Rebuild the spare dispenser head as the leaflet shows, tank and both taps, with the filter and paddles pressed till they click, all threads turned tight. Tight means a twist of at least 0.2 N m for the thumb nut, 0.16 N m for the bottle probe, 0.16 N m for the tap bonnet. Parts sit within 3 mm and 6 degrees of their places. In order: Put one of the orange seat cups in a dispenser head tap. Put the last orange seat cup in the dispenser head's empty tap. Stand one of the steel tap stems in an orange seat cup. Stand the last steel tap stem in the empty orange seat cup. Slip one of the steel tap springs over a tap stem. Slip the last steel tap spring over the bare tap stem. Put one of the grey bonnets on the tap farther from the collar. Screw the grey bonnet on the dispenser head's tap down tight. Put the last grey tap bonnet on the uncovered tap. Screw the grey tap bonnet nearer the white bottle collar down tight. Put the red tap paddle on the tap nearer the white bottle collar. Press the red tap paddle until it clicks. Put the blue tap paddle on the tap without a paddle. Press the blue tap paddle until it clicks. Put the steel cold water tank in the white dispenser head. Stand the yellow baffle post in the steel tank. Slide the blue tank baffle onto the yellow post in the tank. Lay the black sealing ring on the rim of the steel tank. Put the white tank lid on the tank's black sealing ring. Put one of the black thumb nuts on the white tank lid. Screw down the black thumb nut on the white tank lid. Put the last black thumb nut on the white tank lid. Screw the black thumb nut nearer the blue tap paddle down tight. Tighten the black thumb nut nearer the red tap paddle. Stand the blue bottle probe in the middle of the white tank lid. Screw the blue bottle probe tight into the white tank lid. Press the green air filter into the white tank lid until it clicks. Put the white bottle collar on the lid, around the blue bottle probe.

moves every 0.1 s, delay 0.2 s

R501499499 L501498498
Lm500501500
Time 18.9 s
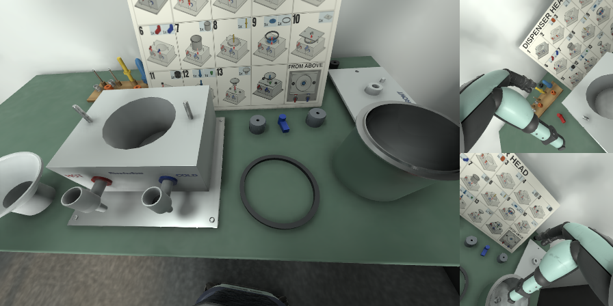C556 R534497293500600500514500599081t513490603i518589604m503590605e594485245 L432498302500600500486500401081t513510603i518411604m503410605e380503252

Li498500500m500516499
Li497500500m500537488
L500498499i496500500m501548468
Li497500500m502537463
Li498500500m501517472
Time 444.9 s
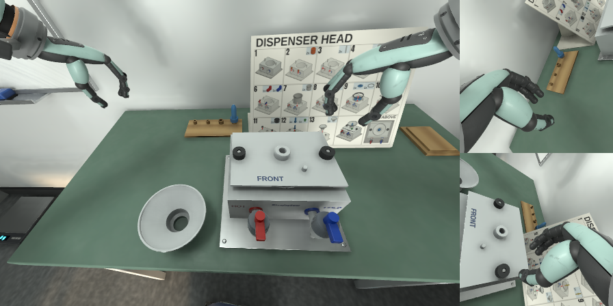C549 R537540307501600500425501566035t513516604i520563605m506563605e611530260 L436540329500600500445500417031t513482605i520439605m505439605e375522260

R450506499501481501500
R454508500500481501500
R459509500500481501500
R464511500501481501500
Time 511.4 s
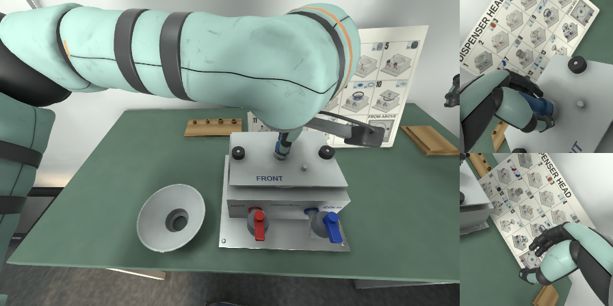C549 R589539306500600500472500596031t512518604i520561605m505561605e626520222 L521557307501600499496499400029t513481605i520440605m506440606e446504294

L499498499501494500500t500499500i500506500m500506500e508501499
L498499499500522500500i500506500m500501499
L498499499499543500500t501496499i500501500m500503499
L499499498500552500500t501490498i500502499m499504498
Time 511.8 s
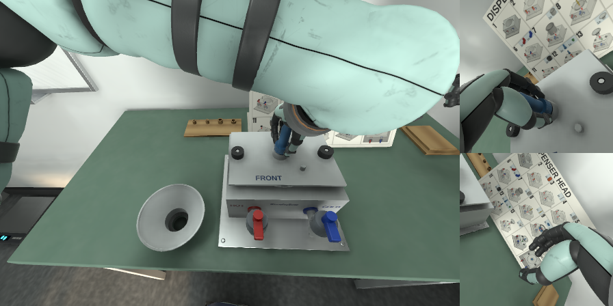C549 R589539306500600500472500596031t512518604i520561605m505561605e625520222 L521557307500600500516500401023t512480605i520444606m506443607e449502292

L499499498500554500500t501484496i499504498m499507498
L499499499500554500500t500482495i499507498m500508497
L499499500500554500500t500484495m500508497e476554512
L499499500500554500500
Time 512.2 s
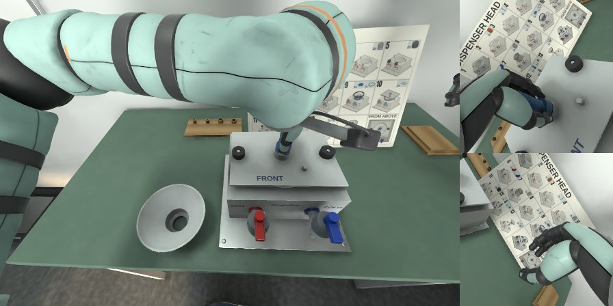C549 R589539306500600500472500596031t512518604i520561605m505561605e626520221 L521557307499600500434499425021t513478605i520445605m505444606e433522301

L499498500499554499500t499484495
L500498500499554499500e509537505
L500498500499554499500
L500498500499554499500
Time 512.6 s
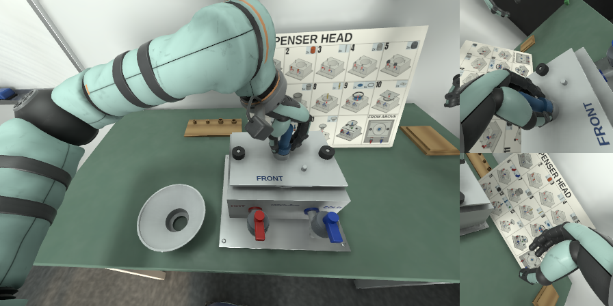C549 R589539306500600500472500596031t512518604i520561605m505561605e626520222 L521557307499600500401499486020t514478605i520445606m505444605e431540304

L500498500500550499500
L500498499500532499500
Lt497485496
hold
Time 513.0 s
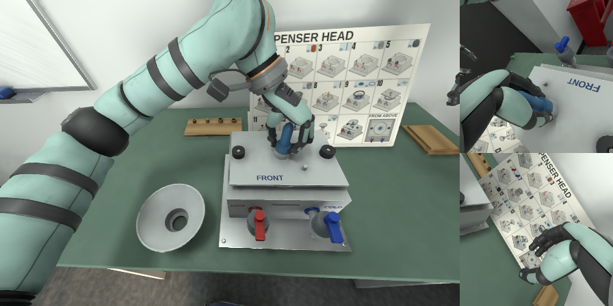C549 R589538306500600500472500596031t512518604i520561605m505561605e626520221 L521557307500600500418500557020t514478605i520445606m505444605e441543304

hold
L500498500500502500500t498489497i499506498m500505498
L500498500500499500500t499496499i500502499m500502499
L500498500500478500500t500501500i500499500m500499500
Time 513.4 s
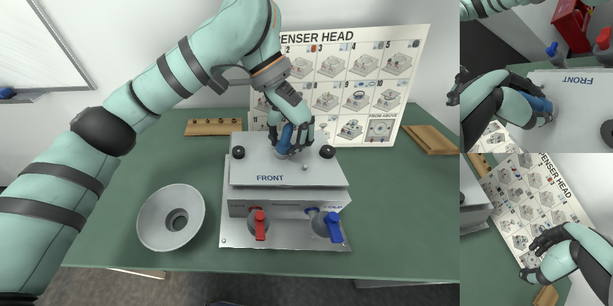C549 R589538306500600500472500596031t512518604i520561605m505561605e626520221 L521557307500600500420500560020t514478605i520445606m505444605e442543304

L500498499500457500500t500501500i500499500m500499500
L499498499500448500500t500501500i499498500m500498500e472492498
L499498499500446499500t501502500i500498500m500497500
L499498498500446499500t501505500i500493500m500494500
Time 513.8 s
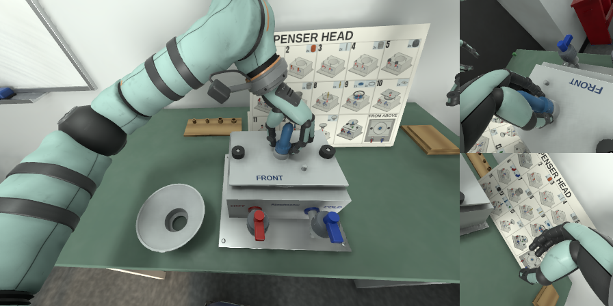C549 R589538306500600500472500596031t512518604i520561605m505561605e626520221 L521557307499600500402499522024t513480605i521443606m505443605e432541304

L499498498500446499500t500505500i500494500e498466495
L500498498500446499500t500503500i500496500
L500498498500446500500t499501500
L499498499500446500500t499499500i500501500
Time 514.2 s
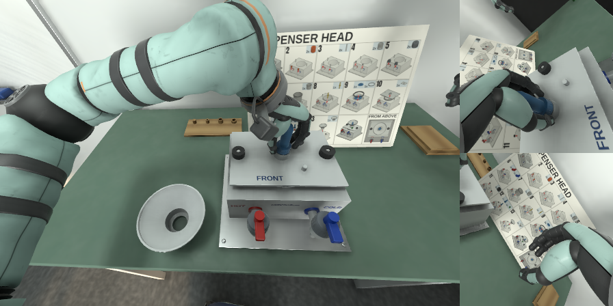C549 R589539306500600500472500596031t512518604i520561605m505561605e626520221 L521558307500600499418499443034t514484605i520437606m505438605e431526302

L499498499501446500500t499495500i499504500m500503500
L499498499501446501500t500493500i499506500m500505500
L499497499500450501500t500493500i500506500m500505500
L499497499500469500500t500494500i500506500m500505500
